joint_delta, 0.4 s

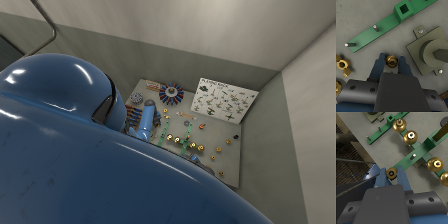R joints -48 -34 127 17 -62 -31, 209 14 980, 15 55 -82, 97 -26 0, 25. L joints 30 -3 86 11 -100 -146, 332 315 862, -15 -31 -94, -90 44 0, 34. Torso joints 844. Base. Camera 84 37 1752, 39 27 -88, 56 -83 0

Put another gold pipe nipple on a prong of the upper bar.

R502500502501497498514 L500499504500497501480 B500500500
